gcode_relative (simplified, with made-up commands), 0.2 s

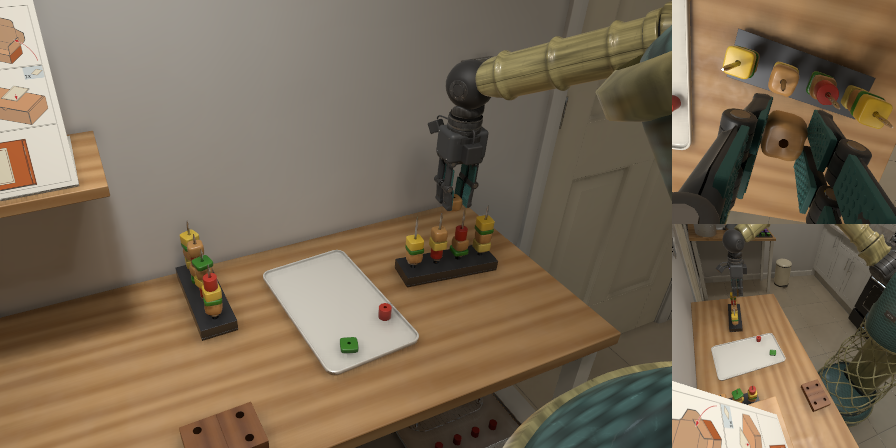R 789 -461 208, 0 1 -100, -19 -98 -1, 30. Base. Camera 30 260 814, 72 -42 -55, -50 -86 1

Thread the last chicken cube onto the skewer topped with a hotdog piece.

G91 G1 X14.7 Y-31.2 Z0.2 A0.1 B-0.2 C-1.2 S28.0
